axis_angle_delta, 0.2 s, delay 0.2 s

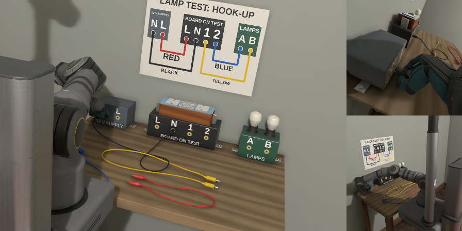R 634 153 34, 45 0 -89, -7 -100 -4, 2, tips 15 28 90, 16 47 91, 6 38 53. Base. Camera -638 -376 596, 92 19 -35, 25 -96 13

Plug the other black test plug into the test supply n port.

position: 0.7 0.1 0.0; rotation: -0.14 0.01 0.99 0.5; gripper: 0.0; thumb: 0.3 1.6 -0.7; index: 0.3 -1.5 -1.0; middle: 0.0 -0.1 0.1
base: 0.0 0.0 0.0
